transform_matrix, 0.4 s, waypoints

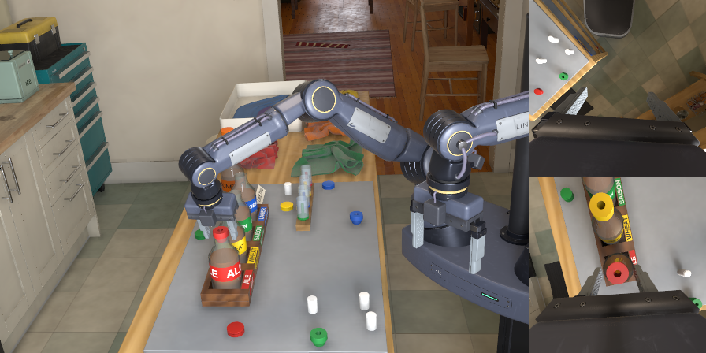R 536 -441 1047, -27 -20 -94, -60 80 0, 58. L 429 120 1189, 0 0 -100, 0 100 0, 110. Base. Camera 1246 708 1829, -54 -72 -43, -77 63 -9
right matrix: -0.749 -0.603 -0.274 0.536 -0.568 0.797 -0.204 -0.441 0.341 0.002 -0.940 1.047; gripper: 0.058
left matrix: -1.000 0.000 -0.002 0.429 0.000 1.000 0.001 0.120 0.002 0.001 -1.000 1.189; gripper: 0.110
base: 0.000 0.000 0.000

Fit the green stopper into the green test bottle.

right matrix: -0.772 -0.582 -0.257 0.533 -0.554 0.813 -0.179 -0.419 0.313 0.004 -0.950 1.085
left matrix: -1.000 0.000 -0.001 0.429 0.000 1.000 0.000 0.120 0.001 0.000 -1.000 1.189
base: 0.000 0.000 0.001
